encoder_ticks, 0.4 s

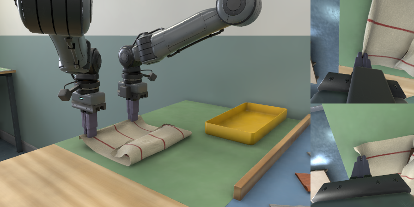R joints 11 -8 -27 59 7 -72 -89, 431 -27 33, 2 1 -100, -94 -35 -2, 2. L joints -4 7 -20 82 -17 -74 -32, 365 145 33, 2 0 -100, -94 -35 -2, 6. Torso joints 658. Base. Camera -384 374 315, 83 -50 -25, -52 -85 -1
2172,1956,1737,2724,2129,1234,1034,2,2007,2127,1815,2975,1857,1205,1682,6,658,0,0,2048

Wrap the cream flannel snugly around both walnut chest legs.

2051,2045,1684,3047,2149,1105,1048,0,1919,2180,1762,3217,1881,1094,1739,0,658,0,0,2048
